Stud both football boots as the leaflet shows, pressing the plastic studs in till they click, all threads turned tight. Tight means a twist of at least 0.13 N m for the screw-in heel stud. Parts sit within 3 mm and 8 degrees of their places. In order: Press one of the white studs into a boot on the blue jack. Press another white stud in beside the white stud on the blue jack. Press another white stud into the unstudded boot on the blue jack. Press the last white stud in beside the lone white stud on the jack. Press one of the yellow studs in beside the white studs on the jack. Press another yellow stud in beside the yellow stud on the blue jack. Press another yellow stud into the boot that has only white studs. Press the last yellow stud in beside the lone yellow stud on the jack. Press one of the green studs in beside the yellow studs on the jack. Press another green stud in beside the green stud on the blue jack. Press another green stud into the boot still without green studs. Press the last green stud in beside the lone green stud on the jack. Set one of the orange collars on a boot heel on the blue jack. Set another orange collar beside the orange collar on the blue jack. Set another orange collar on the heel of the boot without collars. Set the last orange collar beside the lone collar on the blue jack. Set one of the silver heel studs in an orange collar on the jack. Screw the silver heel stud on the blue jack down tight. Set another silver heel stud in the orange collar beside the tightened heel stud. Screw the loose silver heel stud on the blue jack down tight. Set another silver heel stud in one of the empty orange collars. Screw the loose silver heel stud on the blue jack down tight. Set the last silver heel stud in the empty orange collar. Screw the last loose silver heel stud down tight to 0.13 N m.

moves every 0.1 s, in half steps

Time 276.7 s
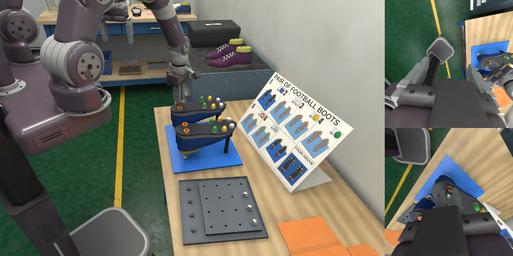C538 R490638469499600500546500589016e466526433 L428587496500600500599500485094e386484464

R498506498
R498504498
hold
hold
R498502498500542500500
R498500498498586500500
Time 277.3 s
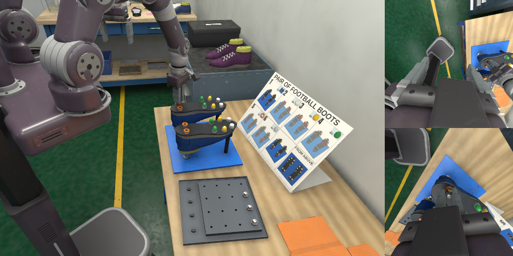C538 R490639469500600500555500583016e466526433 L428587496500600500599500485094e386484464

R498500498498602500500
R498500498500602500500
R498500498500602500500e498506496 Le500498500
R498500498500604500500
R498500498500604500500
